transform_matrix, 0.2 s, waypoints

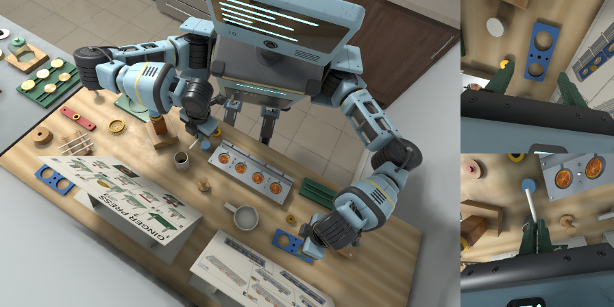R 357 -171 171, 0 -1 -100, 42 91 -1, 5. L 606 223 105, 0 0 -100, 97 -25 0, 76. Base. Camera 752 -49 888, -45 -1 -89, -19 98 8
right matrix: -0.908 0.418 -0.001 0.357 0.418 0.908 -0.010 -0.171 -0.003 -0.009 -1.000 0.171; gripper: 0.005
left matrix: 0.248 0.969 0.000 0.606 0.969 -0.248 0.005 0.223 0.005 -0.001 -1.000 0.105; gripper: 0.076
base: 0.000 0.000 0.000

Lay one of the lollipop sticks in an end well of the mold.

right matrix: -0.923 0.386 -0.006 0.332 0.386 0.923 0.001 -0.117 0.006 -0.001 -1.000 0.153
left matrix: 0.248 0.969 0.001 0.606 0.969 -0.248 0.004 0.223 0.004 0.000 -1.000 0.105
